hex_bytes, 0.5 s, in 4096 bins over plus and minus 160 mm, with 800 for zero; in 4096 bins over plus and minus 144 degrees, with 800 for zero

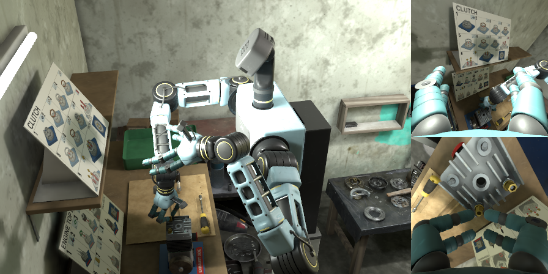R -176 1097 1145, -7 100 6, -60 0 -80, 12, tips 19 -14 109, 19 14 109, -19 14 108, -19 -14 108. L -136 665 953, -82 32 47, 41 -23 88, 112, tips 19 66 131, 19 -66 131, -19 -66 131, -19 66 131. Base. Camera 1305, -2 55 83, 100 3 0

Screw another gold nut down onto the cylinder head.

87E8DA7EF7AB7FF49BE49800800800800800800800800800800800800800800800800800800000800800800800800800800800800800800800800800800
